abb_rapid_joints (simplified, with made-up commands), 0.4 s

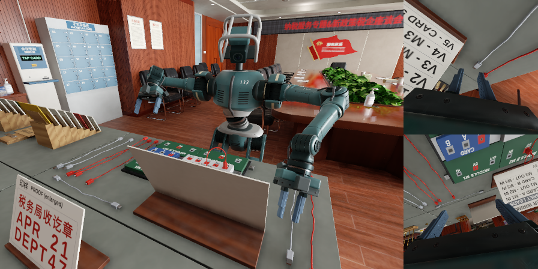R joints 114 78 -95 123 -99 71 -129, 471 -307 266, 62 11 -77, 0 99 14, 110. L joints 98 48 -116 72 -91 40 -131, 663 356 93, 56 -5 -83, -28 93 -25, 33. Torso joints 352. Base. Camera 1137 328 512, -82 -42 -38, -45 89 -1
T_ROB_R: MoveAbsJ [113.8,78.3,-95.3,123.4,-99.3,70.6,-129.2], v10, fine, tool0;
T_ROB_R: g_MoveTo 110.0;
T_ROB_L: MoveAbsJ [98.3,48.2,-116.5,71.5,-90.9,40.0,-131.4], v10, fine, tool0;
T_ROB_L: g_MoveTo 32.8;
Set_torso [352.0];
Set_base [0.0,0.0,0.0];

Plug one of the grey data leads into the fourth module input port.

T_ROB_L: MoveAbsJ [91.7,41.9,-116.4,58.8,-90.7,36.6,-153.4], v150, fine, tool0;
Set_base [-0.1,0.0,0.0];
